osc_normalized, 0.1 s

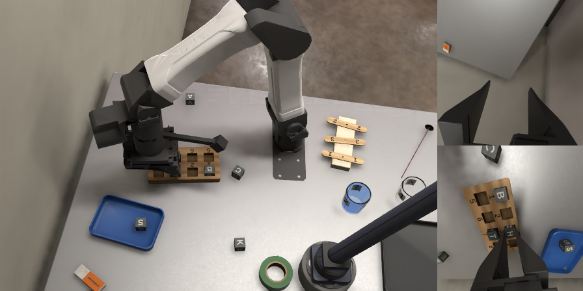R 297 -196 36, -1 -1 -100, -8 100 -1, 19. L 319 329 129, 57 -15 -81, 1 98 -18, 75. Camera 217 345 973, 0 -54 -84, -100 -4 3

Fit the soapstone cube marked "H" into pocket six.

[0.000, -0.005, 0.037, 0.003, -0.009, -0.002, 0.59, 0.000, 0.000, 0.000, 0.000, 0.000, 0.000, -1.00]
